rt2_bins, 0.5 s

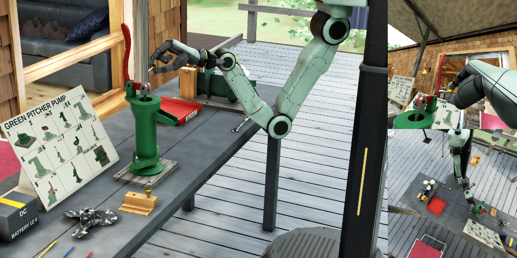R 563 455 1139, 49 75 -44, 60 8 80, 2, tips 19 42 148, 21 73 150, 8 54 76, -13 52 67. Base. Camera -402 2272 1761, 38 -84 -38, -91 -41 1

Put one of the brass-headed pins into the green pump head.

0 152 144 101 141 131 123 255 128 128 128 128 128 128 128 128 128 128 128 128 128 128 128
